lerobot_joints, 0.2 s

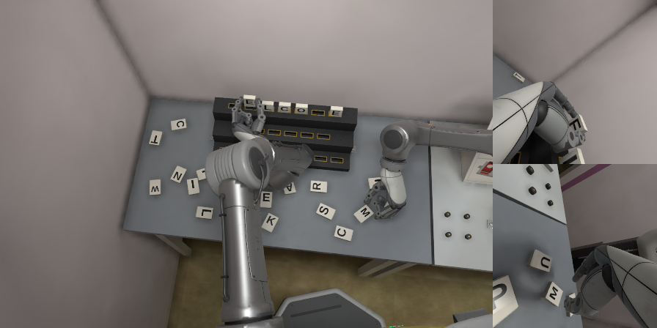R joints 64 54 -92 89 -55 81 8, 432 -163 915, -15 52 -84, -96 -27 0, 19, tips 14 25 134, 16 75 135, 7 47 80, -11 43 71. L joints 95 15 -133 80 -159 89 58, 785 123 1028, 95 -31 0, -31 -95 0, 16, tips 15 -29 134, 17 -73 136, 7 -48 68, -11 -46 60. Torso joints 813. Base. Camera 198 185 2088, 35 -1 -94, -19 -98 -6
{"right_j1.pos": 63.9, "right_j2.pos": 54.0, "right_j3.pos": -92.1, "right_j4.pos": 89.4, "right_j5.pos": -55.1, "right_j6.pos": 81.2, "right_j7.pos": 8.0, "right_grip.pos": 19, "right_thumb_x.pos": 14.5, "right_thumb_y.pos": 25.4, "right_thumb_z.pos": 133.7, "right_index_x.pos": 16.1, "right_index_y.pos": 75.4, "right_index_z.pos": 135.4, "right_middle_x.pos": 7.2, "right_middle_y.pos": 46.6, "right_middle_z.pos": 79.9, "right_ring_x.pos": -10.6, "right_ring_y.pos": 43.5, "right_ring_z.pos": 71.1, "left_j1.pos": 94.6, "left_j2.pos": 15.0, "left_j3.pos": -133.5, "left_j4.pos": 80.1, "left_j5.pos": -158.8, "left_j6.pos": 88.8, "left_j7.pos": 58.1, "left_grip.pos": 15, "left_thumb_x.pos": 15.0, "left_thumb_y.pos": -28.8, "left_thumb_z.pos": 134.0, "left_index_x.pos": 16.5, "left_index_y.pos": -73.1, "left_index_z.pos": 135.6, "left_middle_x.pos": 7.3, "left_middle_y.pos": -48.3, "left_middle_z.pos": 67.7, "left_ring_x.pos": -10.8, "left_ring_y.pos": -46.2, "left_ring_z.pos": 60.2, "t1.pos": 813.5, "forward.pos": 0.0, "left.pos": 0.0, "turn_left.pos": 0.0}

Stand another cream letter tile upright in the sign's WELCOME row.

{"right_j1.pos": 63.9, "right_j2.pos": 52.7, "right_j3.pos": -92.5, "right_j4.pos": 87.9, "right_j5.pos": -55.7, "right_j6.pos": 82.3, "right_j7.pos": 6.4, "right_grip.pos": 24, "right_thumb_x.pos": 13.5, "right_thumb_y.pos": 21.4, "right_thumb_z.pos": 133.8, "right_index_x.pos": 16.1, "right_index_y.pos": 79.3, "right_index_z.pos": 135.4, "right_middle_x.pos": 7.1, "right_middle_y.pos": 46.7, "right_middle_z.pos": 80.1, "right_ring_x.pos": -10.6, "right_ring_y.pos": 43.8, "right_ring_z.pos": 70.4, "left_j1.pos": 94.1, "left_j2.pos": 15.4, "left_j3.pos": -132.8, "left_j4.pos": 80.2, "left_j5.pos": -159.1, "left_j6.pos": 88.4, "left_j7.pos": 59.5, "left_grip.pos": 0, "left_thumb_x.pos": 16.3, "left_thumb_y.pos": -48.4, "left_thumb_z.pos": 128.0, "left_index_x.pos": 19.1, "left_index_y.pos": -53.2, "left_index_z.pos": 129.6, "left_middle_x.pos": 7.3, "left_middle_y.pos": -48.2, "left_middle_z.pos": 67.9, "left_ring_x.pos": -10.8, "left_ring_y.pos": -45.7, "left_ring_z.pos": 60.5, "t1.pos": 813.4, "forward.pos": 0.0, "left.pos": 0.0, "turn_left.pos": 0.0}
